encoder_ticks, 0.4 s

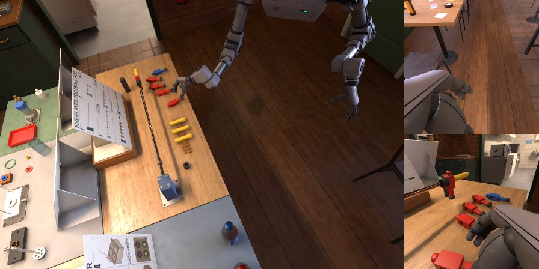R joints 5 11 88 -39 -86 133, 462 -489 912, 51 -31 -81, -50 -86 1, 44, tips 15 17 124, 23 76 126, 5 76 125, -11 40 66, -27 38 60. L joints -36 23 135 0 -74 98, 301 346 915, 29 -42 -86, -35 -88 31, 96, tips 15 12 123, 26 -105 124, 5 -106 125, -16 -106 122, -40 -102 103. Torso joints 536. Base. Camera 1223 150 1873, -47 -33 -82, -42 90 -11
2102,2169,3054,1599,1071,3558,44,15,17,124,23,76,126,5,76,125,-11,40,66,-27,38,60,1642,2307,3580,2044,1204,3159,96,15,12,123,26,-105,124,5,-106,125,-16,-106,122,-40,-102,103,536,0,0,2048

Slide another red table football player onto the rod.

2109,2167,3019,1595,1096,3588,44,15,17,124,23,76,126,5,77,125,-11,41,66,-27,38,59,1642,2308,3580,2045,1205,3160,96,15,12,123,26,-105,124,5,-106,125,-16,-106,122,-40,-102,103,536,0,0,2048
